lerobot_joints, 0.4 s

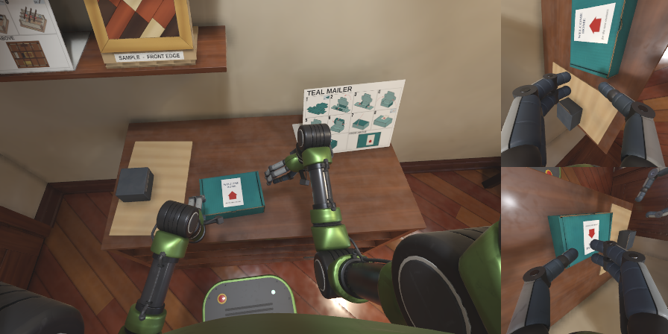R joints 1 4 105 2 -109 -97, 468 -128 197, -8 67 -74, -10 73 67, 18, tips 0 -18 145, 12 17 147, -12 17 147. L joints -22 -23 129 3 -102 22, 390 120 192, 67 -6 -74, -74 -4 -67, 40, tips 0 30 145, 12 -28 147, -12 -28 146. Torso joints 707. Base. Camera 98 -8 956, 49 -6 -87, -11 -99 0
{"right_j1.pos": 0.7, "right_j2.pos": 3.7, "right_j3.pos": 104.8, "right_j4.pos": 2.4, "right_j5.pos": -108.6, "right_j6.pos": -97.2, "right_grip.pos": 14, "right_thumb_x.pos": 0.0, "right_thumb_y.pos": -18.2, "right_thumb_z.pos": 145.4, "right_index_x.pos": 11.5, "right_index_y.pos": 16.8, "right_index_z.pos": 147.0, "right_middle_x.pos": -11.5, "right_middle_y.pos": 17.0, "right_middle_z.pos": 146.7, "left_j1.pos": -21.8, "left_j2.pos": -23.2, "left_j3.pos": 128.7, "left_j4.pos": 3.1, "left_j5.pos": -101.9, "left_j6.pos": 21.9, "left_grip.pos": 32, "left_thumb_x.pos": 0.0, "left_thumb_y.pos": 29.5, "left_thumb_z.pos": 145.1, "left_index_x.pos": 11.5, "left_index_y.pos": -28.1, "left_index_z.pos": 146.6, "left_middle_x.pos": -11.5, "left_middle_y.pos": -27.6, "left_middle_z.pos": 146.4, "t1.pos": 707.5, "forward.pos": 0.0, "left.pos": 0.0, "turn_left.pos": 0.0}

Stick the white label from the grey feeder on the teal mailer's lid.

{"right_j1.pos": 1.0, "right_j2.pos": 3.9, "right_j3.pos": 104.8, "right_j4.pos": 2.2, "right_j5.pos": -108.9, "right_j6.pos": -97.8, "right_grip.pos": 15, "right_thumb_x.pos": 0.0, "right_thumb_y.pos": -18.0, "right_thumb_z.pos": 145.9, "right_index_x.pos": 11.5, "right_index_y.pos": 16.7, "right_index_z.pos": 147.1, "right_middle_x.pos": -11.5, "right_middle_y.pos": 17.3, "right_middle_z.pos": 146.8, "left_j1.pos": -21.8, "left_j2.pos": -23.2, "left_j3.pos": 128.7, "left_j4.pos": 3.1, "left_j5.pos": -101.9, "left_j6.pos": 21.9, "left_grip.pos": 32, "left_thumb_x.pos": 0.0, "left_thumb_y.pos": 29.5, "left_thumb_z.pos": 145.2, "left_index_x.pos": 11.5, "left_index_y.pos": -28.1, "left_index_z.pos": 146.5, "left_middle_x.pos": -11.5, "left_middle_y.pos": -27.6, "left_middle_z.pos": 146.3, "t1.pos": 707.5, "forward.pos": 0.0, "left.pos": 0.1, "turn_left.pos": 0.0}
